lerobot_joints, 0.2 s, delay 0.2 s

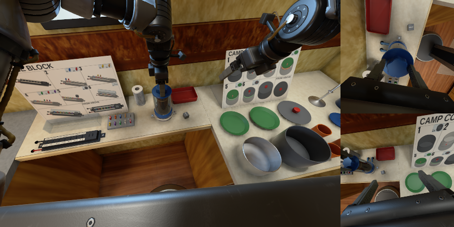R joints 127 50 -98 134 -78 5 -18, 478 -269 310, 45 12 -88, 26 -97 0, 110. L joints 121 -8 -127 82 -52 36 -86, 545 -3 198, 0 1 -100, -100 -4 0, 62. Torso joints 787. Base. Head -5 54. Camera 123 -6 593, 58 -5 -81, -8 -100 0
{"right_j1.pos": 126.6, "right_j2.pos": 49.9, "right_j3.pos": -97.7, "right_j4.pos": 134.5, "right_j5.pos": -78.4, "right_j6.pos": 4.7, "right_j7.pos": -18.3, "right_grip.pos": 100, "left_j1.pos": 121.1, "left_j2.pos": -8.0, "left_j3.pos": -127.4, "left_j4.pos": 82.4, "left_j5.pos": -52.0, "left_j6.pos": 35.6, "left_j7.pos": -85.5, "left_grip.pos": 56, "t1.pos": 787.5, "forward.pos": 0.0, "left.pos": 0.0, "turn_left.pos": 0.0, "pan.pos": -4.6, "tilt.pos": 54.3}

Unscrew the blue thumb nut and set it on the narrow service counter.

{"right_j1.pos": 126.7, "right_j2.pos": 49.9, "right_j3.pos": -97.7, "right_j4.pos": 134.4, "right_j5.pos": -78.4, "right_j6.pos": 4.7, "right_j7.pos": -18.3, "right_grip.pos": 100, "left_j1.pos": 121.2, "left_j2.pos": -8.0, "left_j3.pos": -127.6, "left_j4.pos": 82.7, "left_j5.pos": -51.7, "left_j6.pos": 35.6, "left_j7.pos": -88.8, "left_grip.pos": 35, "t1.pos": 787.3, "forward.pos": 0.0, "left.pos": 0.0, "turn_left.pos": 0.0, "pan.pos": -4.6, "tilt.pos": 54.3}
